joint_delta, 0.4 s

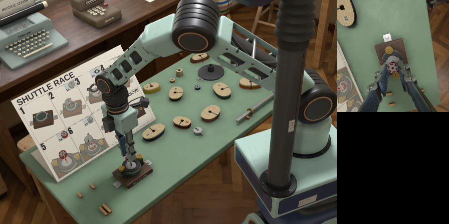R joints -84 43 -33 101 32 46 102, 290 433 101, 0 0 -100, -92 -38 0, 23. Torso joints 405. Base. Camera -658 535 1042, 74 -19 -65, -33 -94 -10

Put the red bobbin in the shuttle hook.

R505509508502507487495496 B500500500
